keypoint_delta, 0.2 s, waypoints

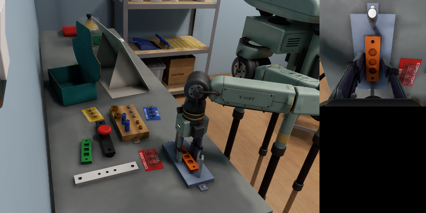R 129 573 668, 1 100 0, -93 1 -38, 42. Base. Camera 611, 4 51 86, 100 -7 0

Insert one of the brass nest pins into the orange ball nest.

R500487500500499500500499500 B500500500
